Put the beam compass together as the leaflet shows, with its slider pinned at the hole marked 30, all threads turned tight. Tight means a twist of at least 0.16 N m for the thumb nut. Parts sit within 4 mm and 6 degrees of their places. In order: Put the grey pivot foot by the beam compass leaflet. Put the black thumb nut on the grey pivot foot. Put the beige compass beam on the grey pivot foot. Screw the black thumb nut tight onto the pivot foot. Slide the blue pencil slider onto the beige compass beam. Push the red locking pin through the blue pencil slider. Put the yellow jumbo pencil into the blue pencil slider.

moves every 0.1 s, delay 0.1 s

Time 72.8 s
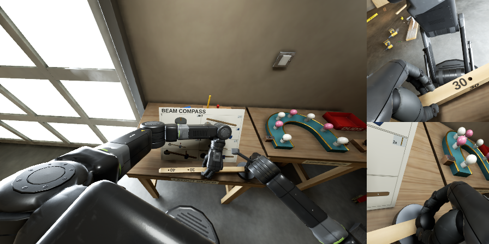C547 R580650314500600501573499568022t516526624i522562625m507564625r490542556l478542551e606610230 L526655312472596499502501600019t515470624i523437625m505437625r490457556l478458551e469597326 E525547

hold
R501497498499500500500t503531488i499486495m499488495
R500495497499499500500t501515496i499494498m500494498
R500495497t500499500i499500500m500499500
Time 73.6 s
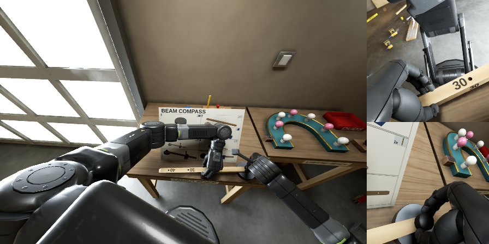C547 R580649313501600500552500585028t516523624i522567625m507567625r490542556l478542551e612605226 L525655312472596499502501600019t515470624i523437625m505437625r490457556l478458551e469597326 E525547

R499498499500446501500t499495500i500507500m500508500r500500503l500499504
R499498499500445501500i501507500r500499504l500499503 Lm500510496
R498498500500446501500t500498501i501506501m499504501r500498507l501498506e526455501
R499497500501453501500i501502500r500499504l500500503e523450513
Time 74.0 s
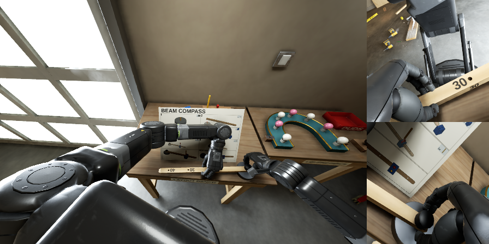C547 R579649313501600499480501598040t515519624i523574625m507574625r490541560l478540554e622591222 L525655313472596499502501600019t515470624i523437625m505437625r490457556l478458551e468597326 E525547

R500497500501459501500t500501500r500500504l500500503e517454519
R501497499500463501500i500499500r500500502l500500502e508469519
R501498500500463500500r500500502
R499497500500462501500r500500502
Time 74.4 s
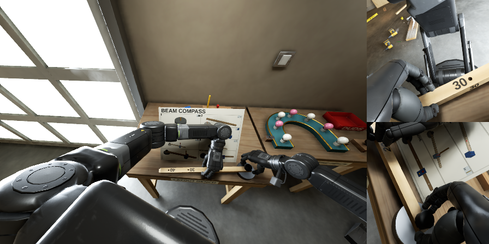C547 R580649313501600500432501573039t515520624i524574625m506574626r490541564l478540558e627577229 L525655312472596499502501600019t515470624i523437625m505437625r490457556l478458551e468597326 E525547

R498498500500460501500r500500502l501500501
R498497500500454500500
R498498500500449500500r500499501
R498498500500446500500l500499501e481502543
